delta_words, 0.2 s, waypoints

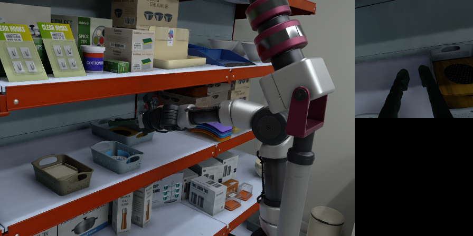R -203 364 1224, -80 28 53, 55 -3 84, 18. Camera 1691, 2 26 97, 100 -8 0

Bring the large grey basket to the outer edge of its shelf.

R right 5 up 2 away 28 tipnear 1 cw 10 tipleft 2
